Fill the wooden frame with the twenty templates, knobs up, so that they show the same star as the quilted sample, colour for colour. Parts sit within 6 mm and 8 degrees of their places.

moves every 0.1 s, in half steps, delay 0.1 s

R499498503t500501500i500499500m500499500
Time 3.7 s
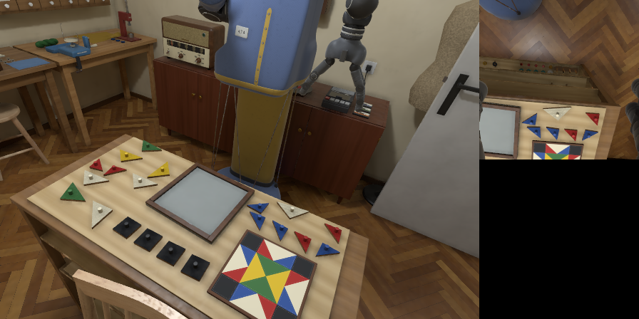C537 R581581452500600500590500457152t500408677i515590678m485590678e476477476

R499496503t500509500i500491500m500491500
R501494502t500512500i500488500m500488500e500484509
R501492502t500511499i500489499m500489499e501480511
Rt500508499i500490499m500490499
Rt500507500i500489500m500489500
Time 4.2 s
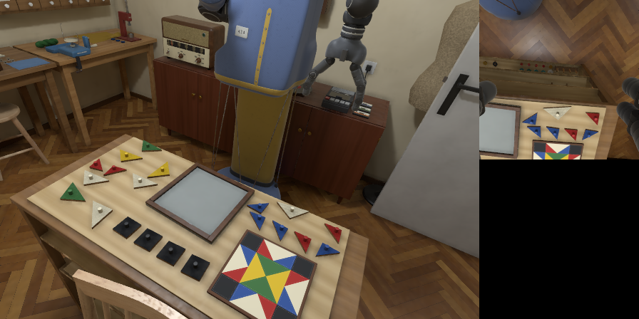C537 R581581451500600500590500457135t500420677i515578678m485578678e477474477

Rt500506500i500488500m500488500
Rt500506500i500488500m500488500
Rt500507500i500488500m500488500
Rt500508500i500488500m500488500
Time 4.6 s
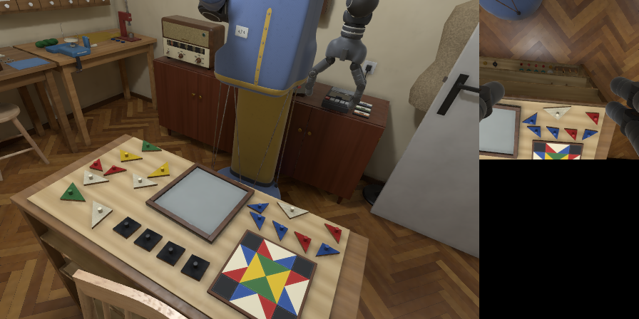C537 R581581451500600500590500457113t500428677i515564678m485564678e477474477

R501496506t500508500i500488500m500488500
Rt500509500i500488500m500488500
Rt500509500i500488500m500488500
Rt500510500i500488500m500488500
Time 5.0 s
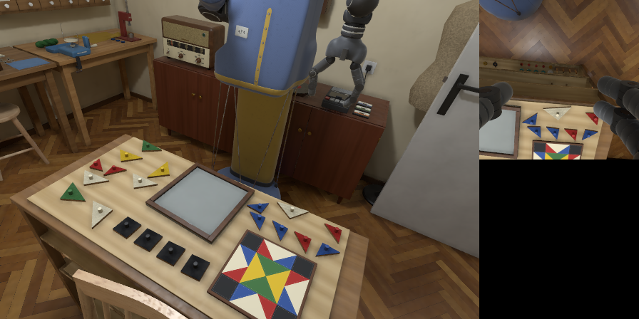C537 R581580452500600500590500457089t500438677i515550678m485550678e477474477

Rt500510500i500488500m500488500
Rt500510500i500488500m500488500 B500501500
Rt500512500i500488500m500488500 B501507501
Rt500512500i500488500m500488500 B502518503
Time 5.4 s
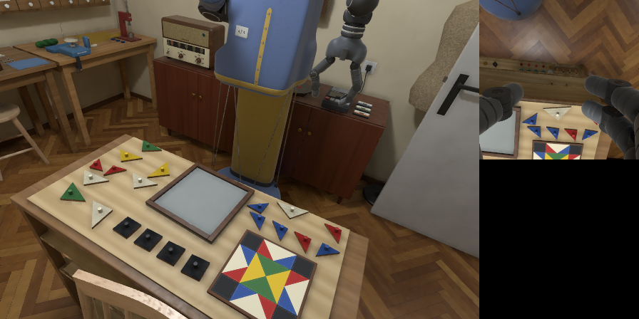C537 R581580452500600500590500457063t500450677i515535678m485535678e477474477

Rt500512500i500488500m500488500 B504531506
Rt500512500i500495500m500495500 B505543508
Rt500512500i500495500m500495500 B506552509
Rt500513500i500496500m500496500 B506557510
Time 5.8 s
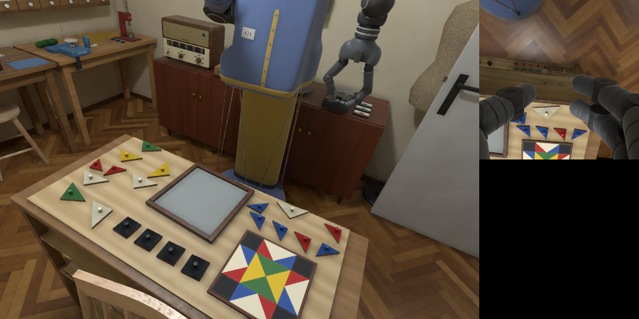C537 R593580446500600500591500458035t500465677i515522678m485522678e489474470

Rt500505500i500499500m500499500 B506559511
Rt500507497i500492498m500492498 B506558510
Rt500504500i500499500m500499500 B506554509
Rt500507498i500495498m500495498 B505546509
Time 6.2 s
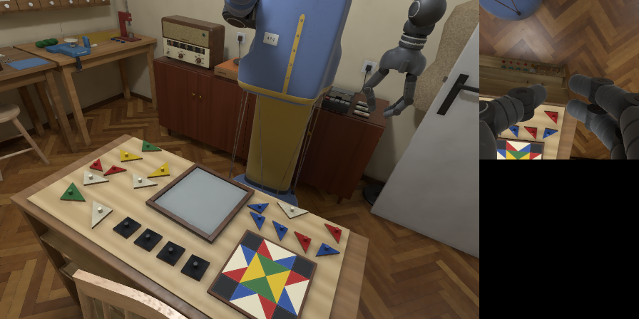C537 R619580435500600500592500461021t500476676i515519678m485519678e513474456

Rt500515495i500490496m500490496 B504536507
Rt500501500i500499500m500499500 B503524504
Rt500504499i500497500m500497500
Rt500493504i500507503m500507503
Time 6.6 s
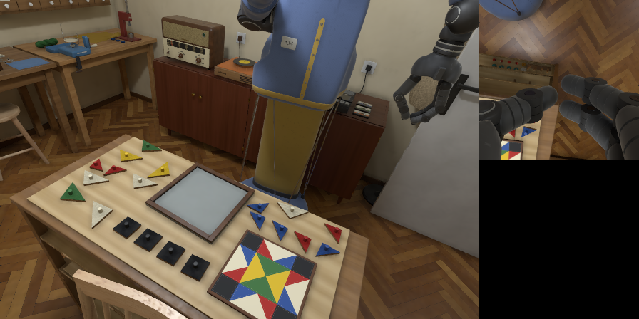C537 R636581428500600501593501463001t500487673i515511675m485511675e529474447

Ri500506502m500506502
Rt500495502
hold
hold
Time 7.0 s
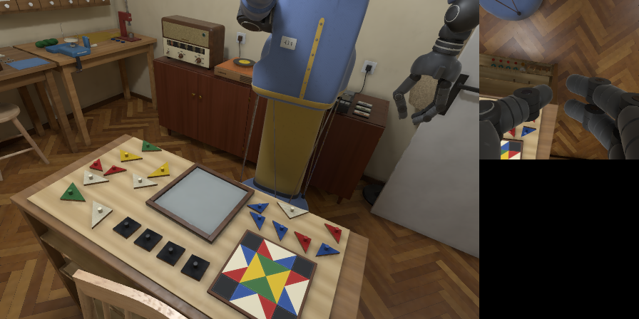C537 R635580428500600500593500463014t500481677i515518678m485518678e529474447

hold
hold
R498496504
hold
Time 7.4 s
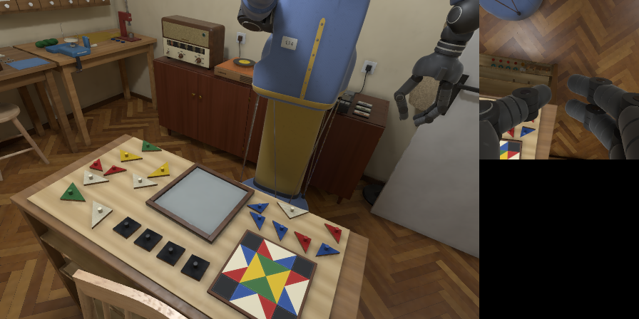C537 R636580428500600500593500463016t500480676i515518678m485518678e530474447

hold
R492500498500498500500e493494504
R482504492e487482510
R460508482500494500500e471474514
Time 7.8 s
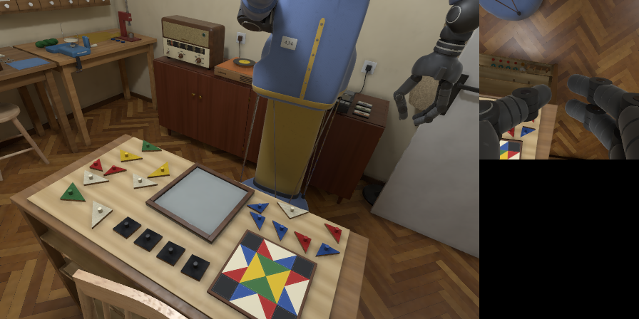C537 R635580428500600500593500463016t500480676i515518678m485518678e529473447

R438514471500490500500e451484507
R416520461500486500500e431498500
R401524451499484498500e417508496
R391526447499482498500e414510498
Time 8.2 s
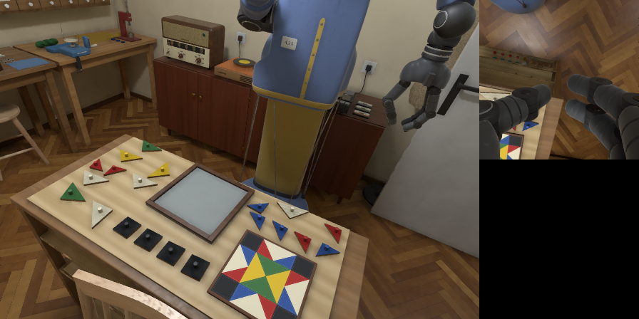C537 R623584422500600501595501469016t500480676i515518678m485518678e520470449

R388528444500480500500e416510502
R388528444500480500500e420510504
R388530444498480501500
R387528442498480501500
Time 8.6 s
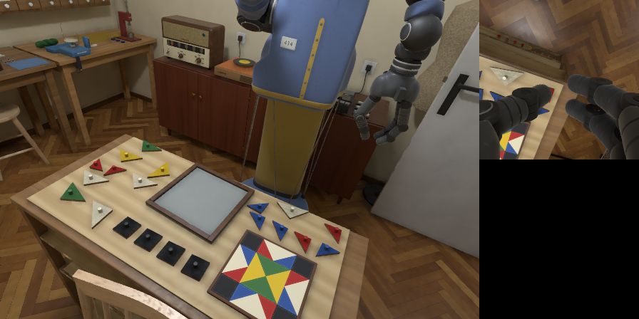C537 R600590409501600501599499483016t500480676i515518678m485518678e502471449

R387530442499482503500
R387530442499482503500e439510509
R390528443498480501500e440514509
R390526443498480501500e436528504
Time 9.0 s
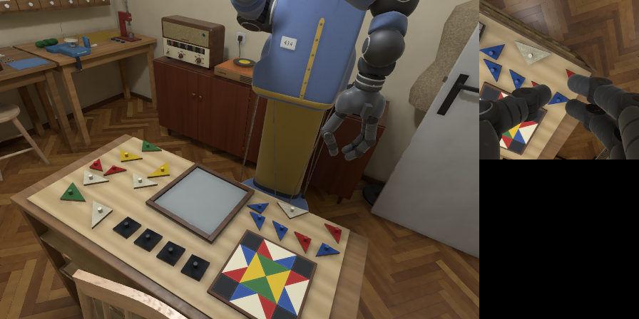C537 R575597396500600501600500497016t500480676i515518678m485518678e487474451

R390530443498482501500e442530503
R389530441498482501500e451522507
R390528443498480501500e460518507
R390528443498480501500e464518505
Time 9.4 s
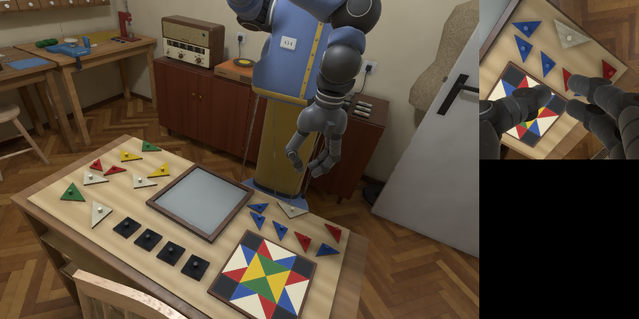C537 R551603383501600500599499512016t500480676i515518678m485518678e474478453

R390528443498482501500e469520502
R390528443498482501500e475522500
R390528443499482503500e480524497
R391528442498480501500e483526494
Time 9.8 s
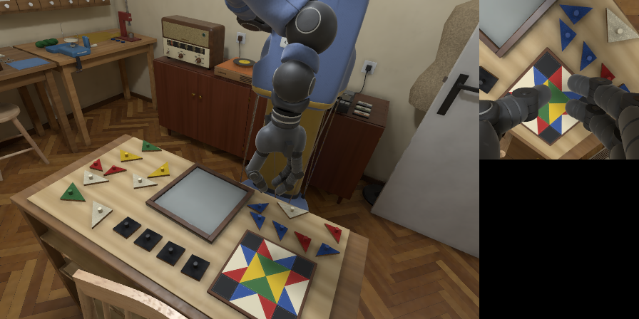C537 R527610371501600501597499526016t500480676i515518678m485518678e466482454

R391528442498480501500e486528492
R390528443497482502500e481544488
R396526446497482502500e472562486
R409524453498484501500e474570483
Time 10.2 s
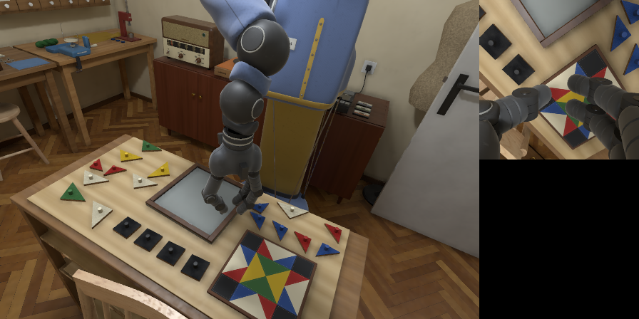C537 R504616358501600501592499539016t500480676i515518678m485518678e462487453

R425520462499488503500e483566482
R450512473499492503500e494548485
R472506486e501526490
R490500494498498501500
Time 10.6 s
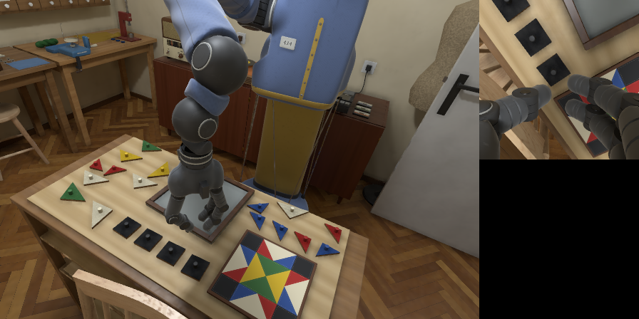C537 R487621349501600501588499548016t500480676i515518678m485518678e458499451

hold
hold
hold
hold
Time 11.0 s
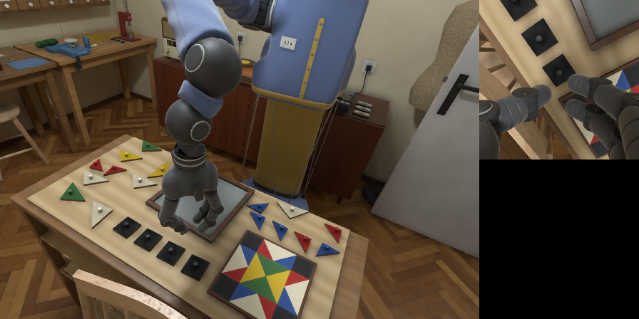C537 R485622348501600500587500549016t500480676i515518678m485518678e457499451

R504496500
R506496499
hold
hold
hold
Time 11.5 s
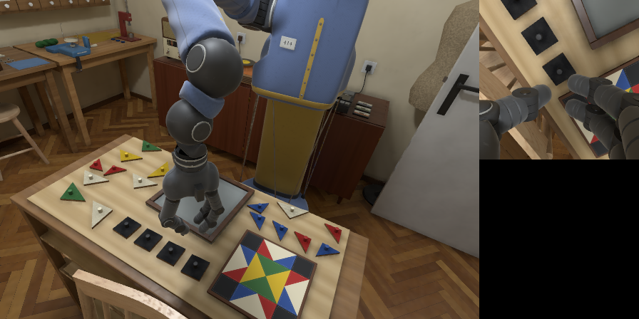C537 R485622347500600500587500549016t500480676i515518678m485518678e458500450

R503508501
R503522501
R504542500
R504556500
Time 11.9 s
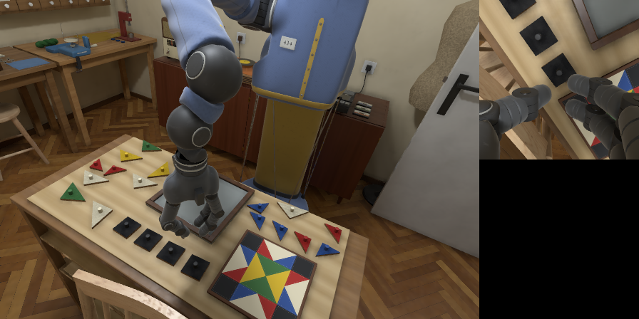C537 R485625347501600500587499549016t500480676i515518678m485518678e458501450

R504570500
R504576500
R506572499
R506562499e499564487
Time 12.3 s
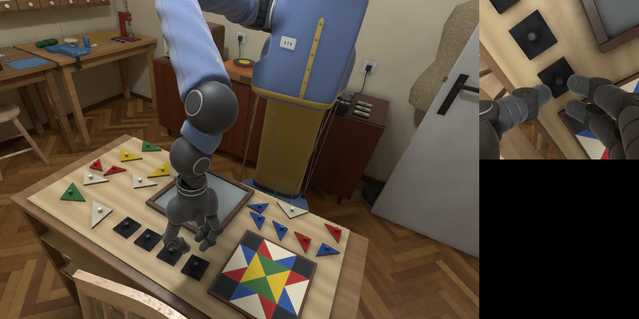C537 R486641347501600500587499549016t500480676i515518678m485518678e458511447

R504546500e499556489
R503530501e502538492
R503512501e505524493
hold
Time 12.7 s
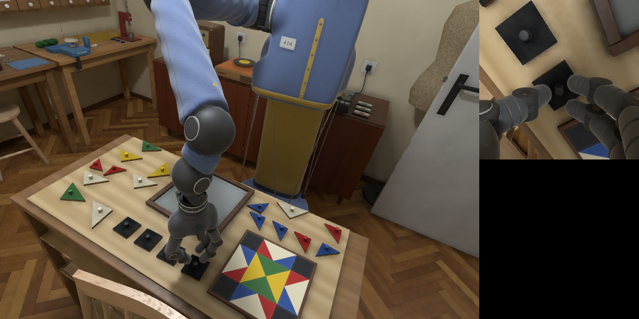C537 R486650346501600500587499549016t500480676i515518678m485518678e457520445

hold
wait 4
R501496502
hold
hold
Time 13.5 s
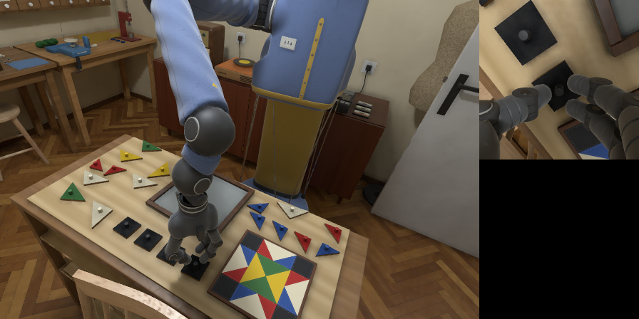C537 R486650346500600500587500549016t500480676i515518678m485518678e457521445

hold
R503510501
R503522501
R503526501
R503518501
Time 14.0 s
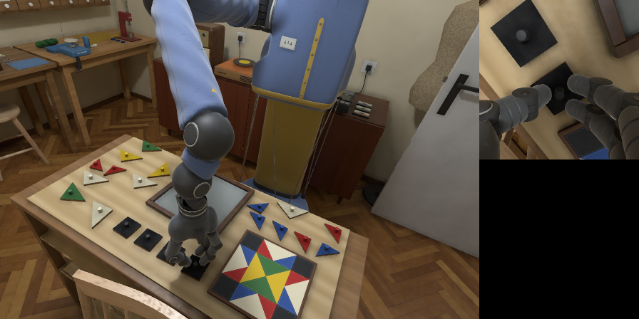C537 R486653346501600500587499549016t500480676i515518678m485518678e457523445

R504512502
R504508502
R503506501
R503506501
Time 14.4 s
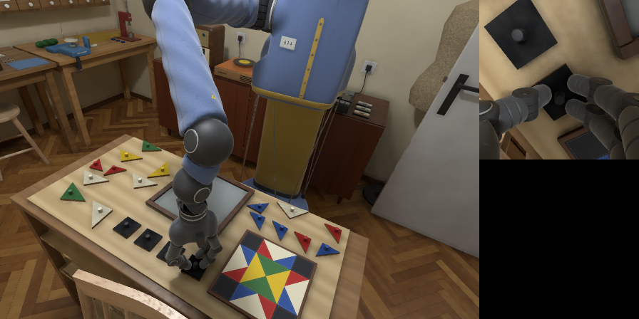C537 R486656346500600500587500549016t500480676i515518678m485518678e457525444

hold
hold
R501504502t500504500i500495500m500495500
R502500503
Rt500504500i500495500m500495500
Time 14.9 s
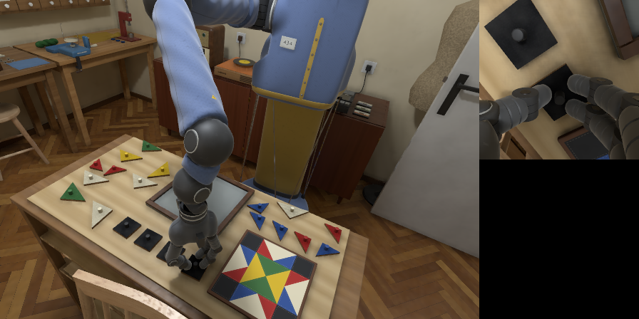C537 R486656346500600500587500549015t500481676i515518678m485518678e458525444

Rt500504500i500495500m500495500
Rt500504500i500495500m500495500
Rt500504500i500495500m500499500
Rt500499500i500498500m500499500
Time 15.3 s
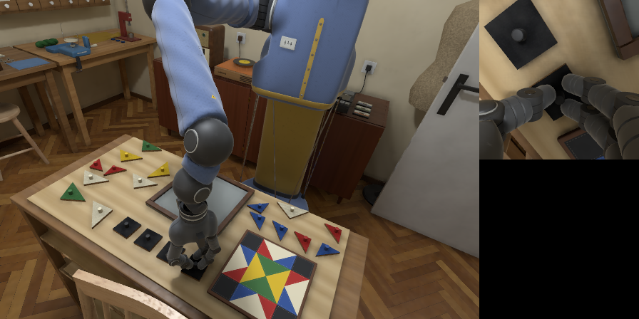C537 R486656346501600500587500549004t500485676i515511678m485513678e457525444

Rt500502499i500499499m500497499
R502498503
R501486502t500503499m500496499
R502472503
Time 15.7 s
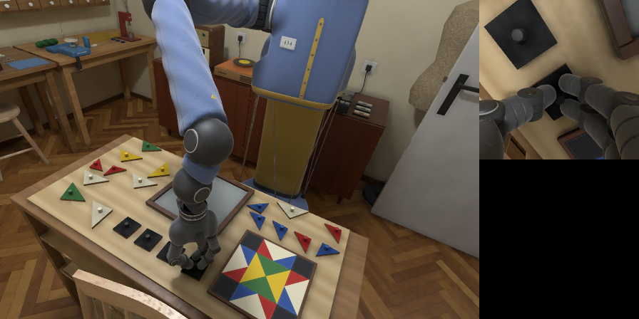C537 R486656346501600500587500549003t500485676i515509677m485512678e457525444

R504458511
R506454522
R509456543501504502500
R512464567501506502500e458470531
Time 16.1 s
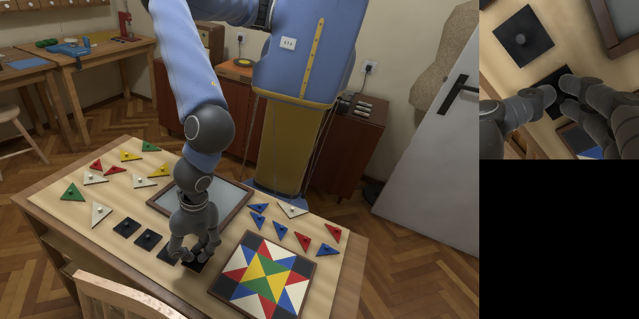C537 R486649349500600500587500549002t500485676i515509677m485512679e454520447

R515474591500508500500e441470542
R516484606502508499500e434478549
R517496603502508499500e441492542
R515508588502506499500e454502533
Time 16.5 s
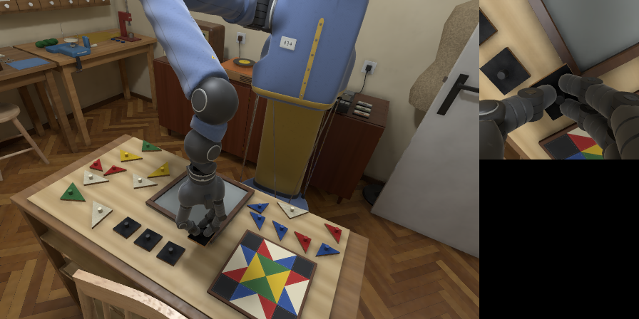C537 R489644366500600499590501544002t500485676i515509677m485512679e442512456

R512518562502504499500
R507524537
R505526518502502499500
R504524507
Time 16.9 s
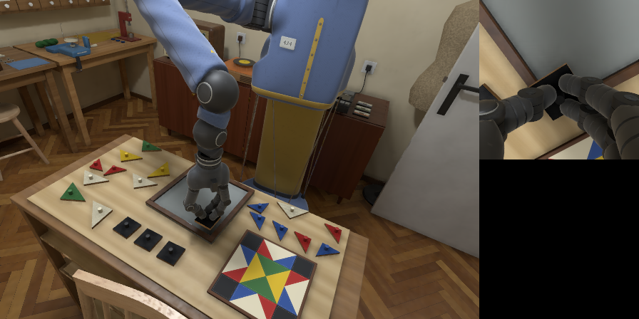C537 R491647380500600499591500541002t500485676i515509677m485512679e434513461

R503514501
hold
hold
hold
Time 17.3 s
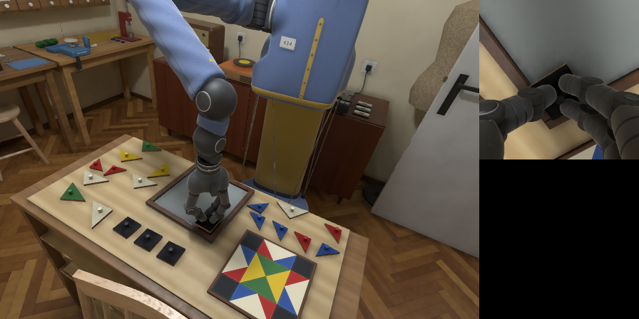C537 R491651380500600500591500541002t500485676i515509677m485512679e434516461

R501498502500502500500
R501500502500504500500
R503506501
R503510501
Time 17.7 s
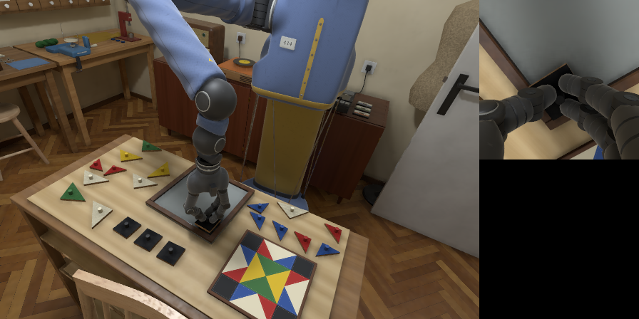C537 R491651381501600500592500539002t500485676i515509677m485512679e434516461

R503508501
R503506501
R504502500
R503502498
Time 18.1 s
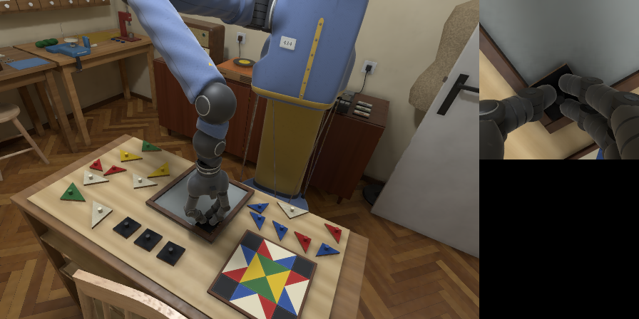C537 R491653380501600500592500539002t500485676i515509677m485512679e434517460

R503502498
hold
R503500501
hold
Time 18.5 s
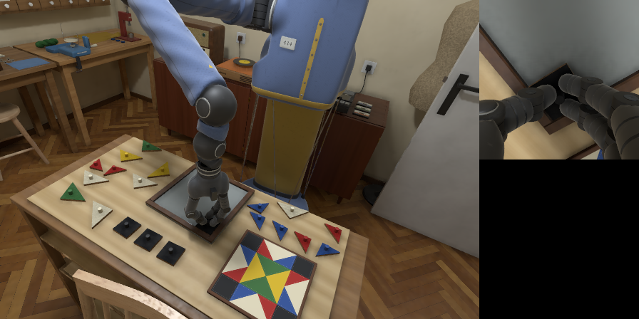C537 R491654380501600500592500539002t500485676i515509677m485512679e434518460

hold
R501498502t500502499m500497499
R501496502t500501500m500499500
Rt500499500i500501500m500501500
R503496501t500498500i500503500m500502500
R503494501t500496500i500504500m500504500
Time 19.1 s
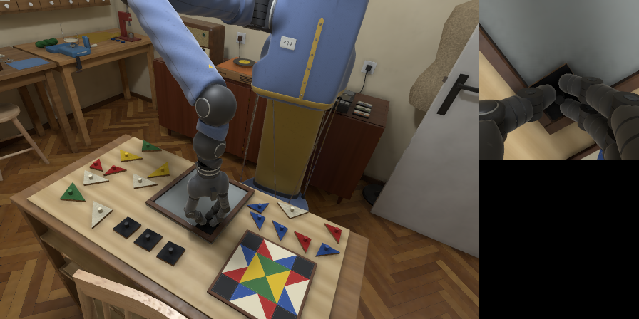C537 R491654380501600500592500539004t500485677i515509677m485513679e434518460

R503492501t500495500i500505500m500505500
R503482501t500497500i500506501m500505500
R502472499i500505501
R497462495i500504501
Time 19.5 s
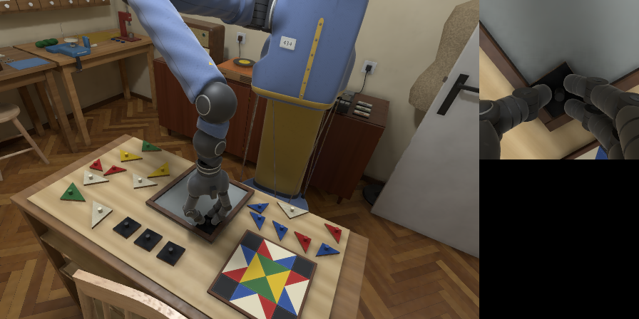C537 R491652380501600500592500539014t500480677i515515678m485518679e434517460

R489460488501498502500
R473464472501496502500e511482496
R457476453500494500500m500500499e516488491
R441496437500492500500
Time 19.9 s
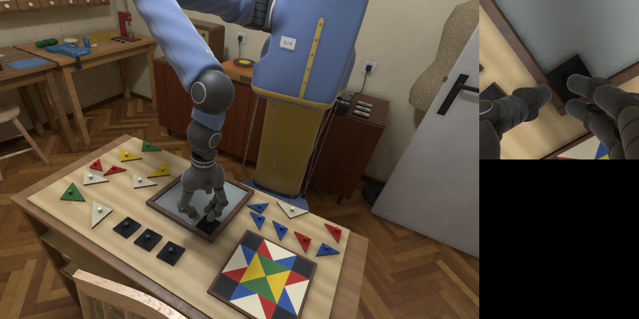C537 R487645375500600500591500541015t500480677i515518678m485519679e435513461

R432510428500490500500
R435516431498490501500
R446516441498492501500
R463514459498494501500
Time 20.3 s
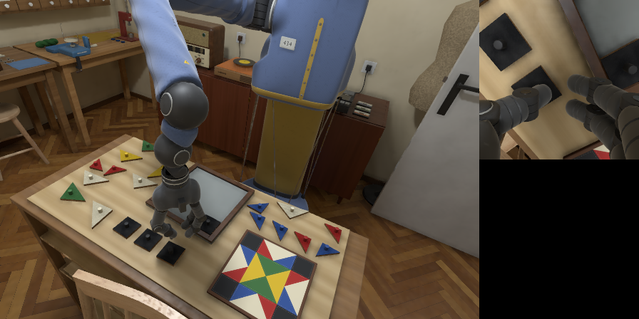C537 R473647361501600500588499547015t500480677i515518678m485519678e439515457

R479512475
R490506490
hold
hold
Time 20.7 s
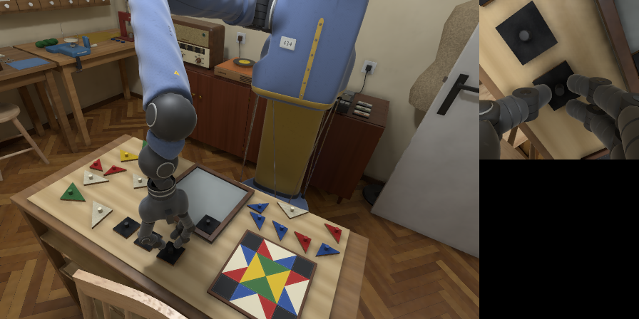C537 R468649356501600500587499549015t500480677i515518678m485519678e442519454

hold
hold
R504510502
R504524502
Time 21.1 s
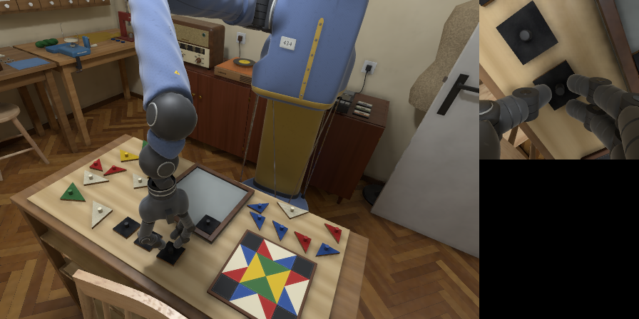C537 R468650356501600500587500549015t500480677i515518678m485519678e442519454

R504526502e510518490
R503518501t500504500i500496500m500497500e510516490
R504510502t500505500i500495500m500496500
R502508503t500505500i500495500m500496500
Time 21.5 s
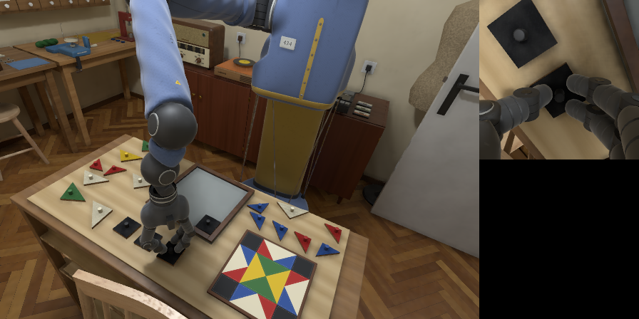C537 R469655356501600500587500548012t500482677i515516678m485517678e443521453

Rt500505500i500494500m500496500
R503500501t500505500i500495500m500496500
Rt500505500i500494500m500501500
Rt500502499i500499499m500498499
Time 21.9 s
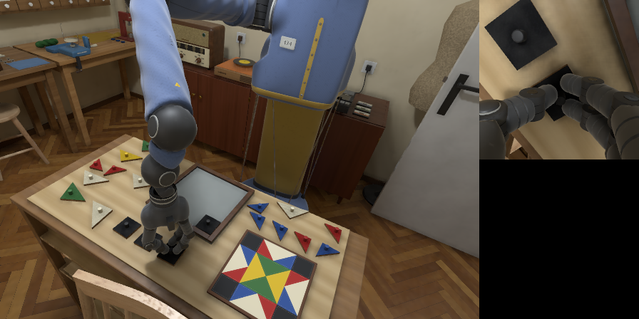C537 R468656356500600500587500548003t500487677i515510678m485515678e443522453

hold
hold
R503484501t500502499i500499500m500495499
R502470503
R503458510500504500500
